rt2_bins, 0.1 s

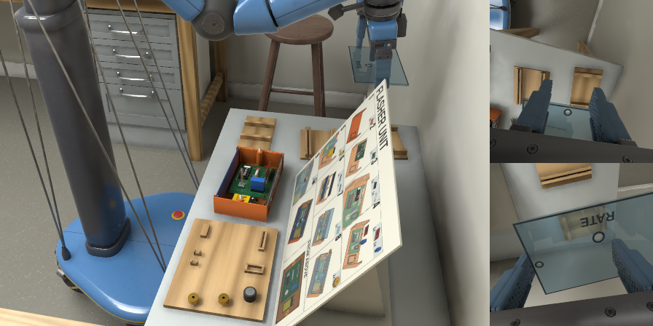R 659 -92 230, 13 12 -98, -8 99 11, 94. L 650 55 224, -1 2 -100, 100 8 -1, 46. Base. Camera 542 -1037 695, -14 77 -62, 98 18 0

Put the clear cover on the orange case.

0 116 126 121 128 128 124 0 117 127 121 127 128 124 129 128 128 128
